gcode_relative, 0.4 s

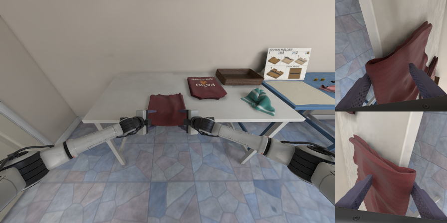R 667 -83 808, 74 35 -58, -61 -1 -79, 88. L 665 89 808, 74 -34 -58, 62 0 79, 85. Base. Head 0 42. Camera 154 0 1332, 74 0 -67, 0 -100 0

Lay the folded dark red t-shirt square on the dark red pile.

T1 G91 G1 X-6.8 Y0.1 Z5.8 A0.0 B0.0 C0.0 S59.5
T2 G91 G1 X-7.4 Y0.2 Z6.0 A0.0 B-0.2 C0.0 S60.4
